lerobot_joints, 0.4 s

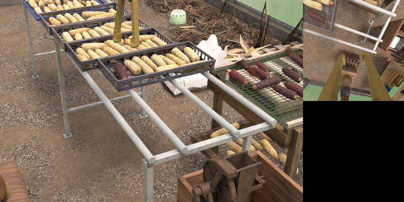R joints -11 12 91 -2 83 -15, 712 118 1215, -11 -6 -99, 44 -90 1, 75. Camera 63 -1459 1923, 38 77 -51, 90 -44 0
{"j1.pos": -10.7, "j2.pos": 11.9, "j3.pos": 91.3, "j4.pos": -2.3, "j5.pos": 83.3, "j6.pos": -15.1, "grip.pos": 54}

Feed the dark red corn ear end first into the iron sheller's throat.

{"j1.pos": -17.8, "j2.pos": 17.5, "j3.pos": 87.2, "j4.pos": -3.9, "j5.pos": 84.7, "j6.pos": -21.0, "grip.pos": 54}
